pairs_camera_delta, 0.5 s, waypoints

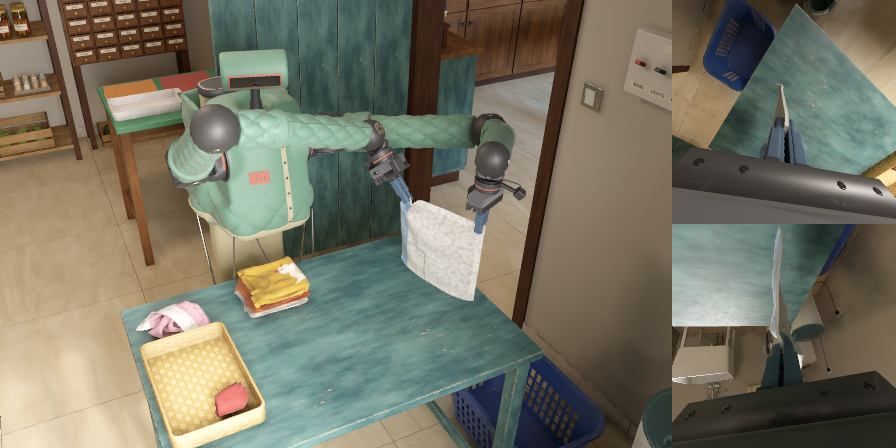R 201 -74 1913, 51 86 4, 65 -42 63, 3. L 383 11 1787, -3 84 54, -65 39 -65, 3. Base. Camera 1282, -1 -84 -54

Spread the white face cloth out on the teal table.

R: position x=+5 y=+8 z=+9 rotation rx=-0.8 ry=+0.4 rz=+0.3 grip=-1 | L: position x=+5 y=+1 z=+1 rotation rx=-0.5 ry=+1.8 rz=-1.7 grip=-3 | base forward=+0 left=+0 turn_left=+0.0
